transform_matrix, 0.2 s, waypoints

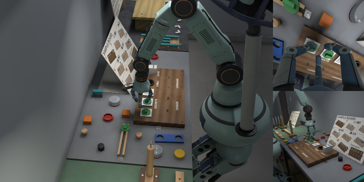R 367 -23 843, 0 0 -100, -4 -100 0, 37, tips 0 -26 147, 23 13 146, -24 13 146. Base. Camera 263 1241 1982, 8 -76 -64, -99 -10 0
matrix: 0.999 -0.035 0.001 0.367 -0.035 -0.999 -0.004 -0.023 0.001 0.004 -1.000 0.843; gripper: 0.037; thumb: 0.000 -0.026 0.147; index: 0.023 0.013 0.146; middle: -0.024 0.013 0.146
base: 0.000 0.000 0.000

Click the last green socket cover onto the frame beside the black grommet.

matrix: 1.000 -0.015 0.005 0.395 -0.015 -1.000 0.007 0.031 0.005 -0.007 -1.000 0.851; gripper: 0.038; index: 0.024 0.013 0.146
